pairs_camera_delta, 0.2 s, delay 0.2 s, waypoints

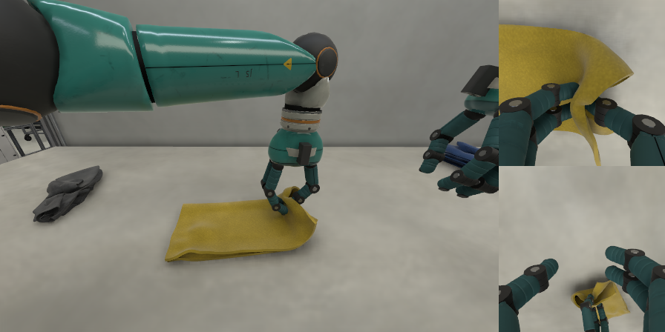R 287 10 263, -26 86 45, -30 37 -88, 49, tips 0 -34 146, 12 32 147, -12 32 147. L 72 73 343, -4 91 42, 99 -1 11, 1, tips 0 9 142, 12 -10 144, -12 -9 144. Base. Head 0 25. Camera 1059, 0 -91 -42

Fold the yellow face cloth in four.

R: position x=-1 y=+0 z=-1 rotation rx=-0.1 ry=-0.1 rz=+0.0 grip=+1 thumb thumb_x=+0 thumb_y=+0 thumb_z=+0 middle middle_x=+0 middle_y=-1 middle_z=+0 | L: position x=-7 y=-8 z=-4 rotation rx=+0.0 ry=+1.2 rz=-2.5 grip=-1 thumb thumb_x=+0 thumb_y=-23 thumb_z=-14 index index_x=+0 index_y=+19 index_z=-9 middle middle_x=+0 middle_y=+18 middle_z=-9 | base forward=+0 left=+0 turn_left=+0.0
